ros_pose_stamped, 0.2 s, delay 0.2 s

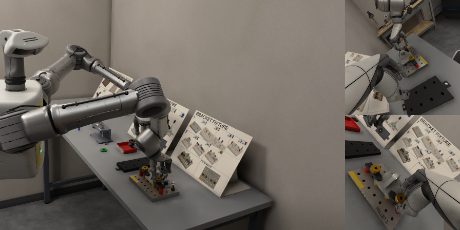R 590 91 80, 0 -1 -100, 78 63 0, 26, tips 15 28 134, 26 71 136, 7 71 135, -11 43 71. L 549 366 153, 0 0 -100, -36 93 0, 36, tips 14 -25 134, 26 -76 135, 7 -77 135, -11 -43 71. Base. Camera 275 -1263 815, 24 92 -31, 97 -23 7
right_pose: {position: {x: 0.5900, y: 0.0910, z: 0.0797}, orientation: {x: 0.432, y: 0.902, z: -0.002, w: 0.002}}
right_gripper: {position: 0.0264}
right_thumb: {thumb_x: 0.0149, thumb_y: 0.0283, thumb_z: 0.1338}
right_index: {index_x: 0.0261, index_y: 0.0706, index_z: 0.1356}
right_middle: {middle_x: 0.0068, middle_y: 0.0711, middle_z: 0.1350}
right_ring: {ring_x: -0.0105, ring_y: 0.0433, ring_z: 0.0712}
left_pose: {position: {x: 0.5493, y: 0.3657, z: 0.1531}, orientation: {x: 0.183, y: -0.983, z: -0.001, w: 0.001}}
left_gripper: {position: 0.0355}
left_thumb: {thumb_x: 0.0143, thumb_y: -0.0247, thumb_z: 0.1339}
left_index: {index_x: 0.0257, index_y: -0.0762, index_z: 0.1354}
left_middle: {middle_x: 0.0065, middle_y: -0.0767, middle_z: 0.1354}
left_ring: {ring_x: -0.0109, ring_y: -0.0433, ring_z: 0.0711}
base: {forward: 0.0000, left: 0.0000, turn_left: 0.000}

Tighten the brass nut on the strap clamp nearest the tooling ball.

right_pose: {position: {x: 0.5900, y: 0.0920, z: 0.0798}, orientation: {x: 0.528, y: 0.849, z: -0.002, w: 0.002}}
right_gripper: {position: 0.0230}
right_thumb: {thumb_x: 0.0153, thumb_y: 0.0298, thumb_z: 0.1337}
right_index: {index_x: 0.0251, index_y: 0.0677, index_z: 0.1347}
right_middle: {middle_x: 0.0068, middle_y: 0.0657, middle_z: 0.1350}
right_ring: {ring_x: -0.0105, ring_y: 0.0434, ring_z: 0.0707}
left_pose: {position: {x: 0.5492, y: 0.3658, z: 0.1532}, orientation: {x: 0.183, y: -0.983, z: -0.001, w: 0.001}}
left_gripper: {position: 0.0354}
left_thumb: {thumb_x: 0.0141, thumb_y: -0.0242, thumb_z: 0.1331}
left_index: {index_x: 0.0254, index_y: -0.0761, index_z: 0.1359}
left_ring: {ring_x: -0.0109, ring_y: -0.0433, ring_z: 0.0712}
base: {forward: 0.0001, left: -0.0001, turn_left: 0.000}
